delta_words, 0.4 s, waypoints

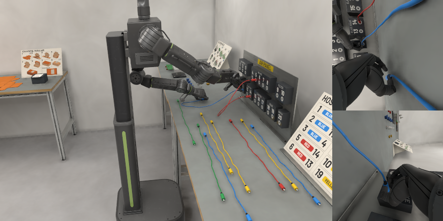R 450 595 1728, 65 75 14, -14 -6 99, 3, tips 17 27 91, 15 48 92, 6 38 53, -8 36 47, -19 35 42. L 218 682 1818, 35 68 64, -91 7 42, 14, tips 14 -21 90, 14 -58 91, 5 -37 62, -9 -33 54, -18 -33 49. Base. Camera 687, -2 38 92, 100 5 0

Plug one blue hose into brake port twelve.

R right 1 down 1 near 1 tipaway 0 close 3t500522486i505479484m500500501r500500500l500500500 L up 44 open 1t500500500i500500500m500500500r500500501l500500501 B500500500
